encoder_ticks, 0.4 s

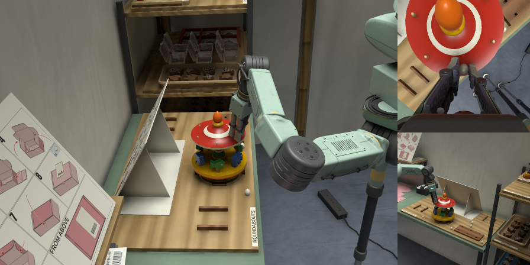R joints -26 102 68 124 77 88 142, 540 -283 195, 12 -23 -96, -89 -45 0, 16. Torso joints 608. Base. Camera 933 808 916, -20 -83 -53, -96 27 -6
1749,3212,2827,3461,2925,3053,3660,16,608,0,0,2048

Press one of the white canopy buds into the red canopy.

1748,3207,2834,3465,2933,3049,3658,9,608,0,0,2048
